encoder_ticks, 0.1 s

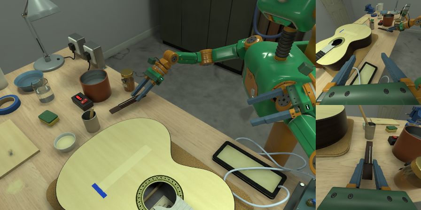R joints 59 25 -40 76 -123 53 -7, 590 -60 45, 70 51 -50, 60 -80 1, 27. L joints 36 85 76 144 -42 114 57, 213 231 212, 85 -15 -50, -19 -98 -4, 80. Torso joints 725. Camera 469 706 700, 3 -73 -68, -100 2 -6
2724,2328,1591,2911,654,2654,1964,27,2452,3017,2911,3684,1566,3344,2695,80,725

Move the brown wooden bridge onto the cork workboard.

2693,2342,1583,3057,516,2709,2155,0,2452,3017,2912,3683,1566,3345,2695,80,725
